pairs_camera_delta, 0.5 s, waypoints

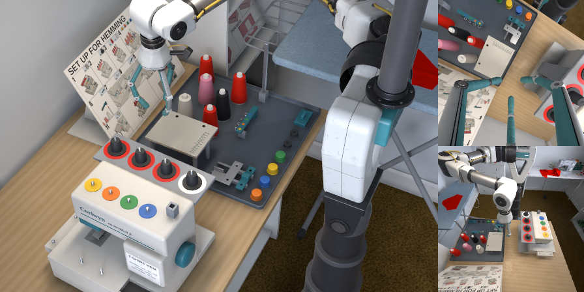R -157 -109 1762, 0 69 72, -49 63 -60, 50, tips 0 -31 199, 27 16 199, -28 16 199. Base. Camera 2243, 0 -69 -72

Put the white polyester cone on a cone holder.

position x=+44 y=-57 z=+195 rotation rx=+0.4 ry=-1.0 rz=-0.9 grip=-1 thumb thumb_x=+0 thumb_y=+0 thumb_z=+0 index index_x=+0 index_y=+0 index_z=+0 middle middle_x=+0 middle_y=+0 middle_z=+0 | base forward=+0 left=+0 turn_left=+0.0
